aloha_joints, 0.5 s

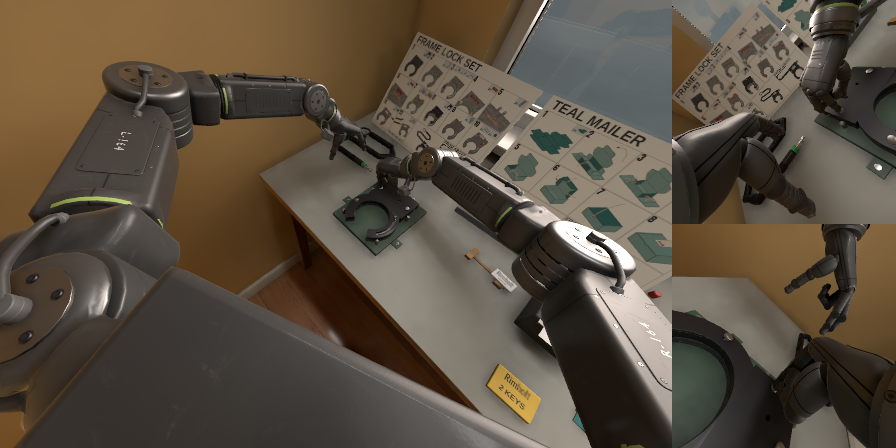R joints 69 4 -88 50 95 -35 -30, 609 103 828, 6 13 -99, 42 89 14, 0, tips 18 37 67, 15 39 104, 5 37 63, -8 34 55, -19 32 50. L joints 90 44 -110 74 107 -35 -18, 630 221 893, 0 0 -100, -76 65 0, 81, tips 13 11 103, 20 -89 104, 6 -90 105, -9 -33 55, -18 -33 50. Torso joints 712. Base. Camera 112 29 1369, 49 22 -84, 40 -91 0
[1.571, 0.761, -1.922, 1.291, 1.870, -0.607, -0.316, 1.00, 0.013, 0.011, 0.103, 0.020, -0.089, 0.104, 0.006, -0.090, 0.105, -0.009, -0.033, 0.055, -0.018, -0.033, 0.050, 1.204, 0.066, -1.538, 0.867, 1.656, -0.610, -0.526, 0.00, 0.018, 0.037, 0.067, 0.015, 0.039, 0.104, 0.005, 0.037, 0.063, -0.008, 0.034, 0.055, -0.019, 0.032, 0.050, 0.712, 0.000, 0.000, 0.000]

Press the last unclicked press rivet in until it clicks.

[1.581, 0.769, -1.926, 1.307, 1.862, -0.606, -0.304, 1.00, 0.012, 0.011, 0.103, 0.020, -0.089, 0.104, 0.006, -0.090, 0.105, -0.009, -0.033, 0.055, -0.018, -0.033, 0.050, 1.271, 0.101, -1.603, 0.954, 1.660, -0.615, -0.430, 0.00, 0.018, 0.037, 0.067, 0.014, 0.042, 0.105, 0.005, 0.037, 0.064, -0.008, 0.033, 0.055, -0.019, 0.032, 0.050, 0.711, 0.000, 0.000, 0.000]
